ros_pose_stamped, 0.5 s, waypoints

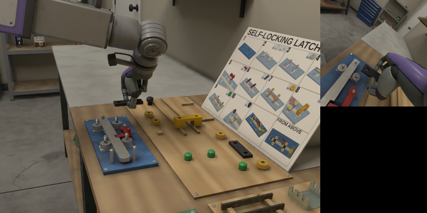R 243 535 63, -3 -6 -100, -89 46 0, 4, tips 18 30 104, 19 65 105, 7 33 70, -8 29 65, -16 31 56. Base. Camera 872 -12 376, -64 68 -35, 72 69 3
pose: {position: {x: 0.2434, y: 0.5354, z: 0.0634}, orientation: {x: 0.520, y: -0.854, z: 0.018, w: 0.026}}
gripper: {position: 0.0036}
thumb: {thumb_x: 0.0179, thumb_y: 0.0303, thumb_z: 0.1041}
index: {index_x: 0.0185, index_y: 0.0650, index_z: 0.1048}
middle: {middle_x: 0.0066, middle_y: 0.0328, middle_z: 0.0704}
ring: {ring_x: -0.0079, ring_y: 0.0285, ring_z: 0.0651}
little: {little_x: -0.0164, little_y: 0.0308, little_z: 0.0565}
base: {forward: 0.0000, left: 0.0000, turn_left: 0.000}

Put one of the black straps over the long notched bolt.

pose: {position: {x: 0.2219, y: 0.4766, z: 0.0496}, orientation: {x: 0.529, y: -0.848, z: 0.017, w: 0.030}}
gripper: {position: 0.0000}
thumb: {thumb_x: 0.0178, thumb_y: 0.0360, thumb_z: 0.1012}
index: {index_x: 0.0193, index_y: 0.0593, index_z: 0.1023}
middle: {middle_x: 0.0066, middle_y: 0.0329, middle_z: 0.0704}
ring: {ring_x: -0.0082, ring_y: 0.0286, ring_z: 0.0633}
little: {little_x: -0.0157, little_y: 0.0309, little_z: 0.0573}
base: {forward: -0.0001, left: 0.0000, turn_left: 0.000}
